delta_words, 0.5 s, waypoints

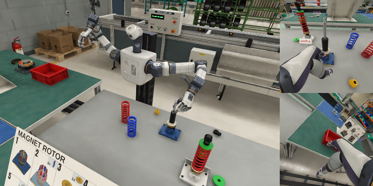R -426 464 1429, 0 100 0, -60 0 -80, 96, tips 15 -12 123, 21 106 124, 4 106 125, -13 107 122, -28 104 102. L 250 663 847, -58 81 6, 11 1 99, 27, tips 15 -18 124, 15 -76 125, 6 -44 74, -10 -40 66, -21 -39 59. Base. Camera 783, 2 55 84, 100 -4 0

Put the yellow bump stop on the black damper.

R near 1 L left 85 down 48 away 88 tipnear 2 cw 16 tipright 10 close 4t500497500i500503500m500500501r500500500l500499500 B500500500
